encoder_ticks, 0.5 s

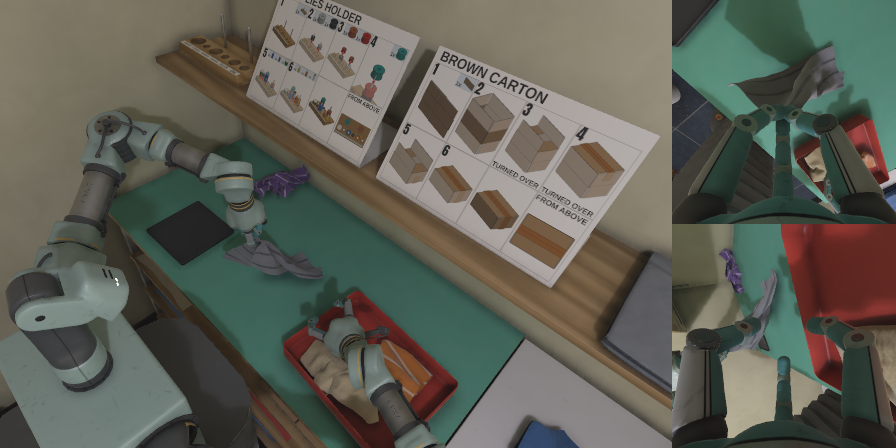R joints 79 53 -94 122 -122 31 40, 490 -61 120, 36 76 -54, -70 -16 -70, 59, tips 0 -38 147, 32 19 147, -32 18 147. L joints 119 43 -111 116 -112 97 35, 476 219 200, 18 7 -98, 98 -10 17, 0, tips 0 6 148, 5 -2 148, -8 -6 148. Torso joints 294. Base. Camera 47 -437 1043, 53 46 -71, 70 -71 6
2947,2647,981,3439,656,2398,2507,59,0,-38,147,32,19,147,-32,18,147,3405,2536,781,3364,773,3148,2441,0,0,6,148,5,-2,148,-8,-6,148,294,0,0,2048

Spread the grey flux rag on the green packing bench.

2948,2647,981,3439,657,2399,2507,59,0,-38,146,32,19,147,-32,18,147,3455,2468,783,3275,789,3246,2531,42,0,-22,127,-28,16,116,27,16,116,294,0,0,2048
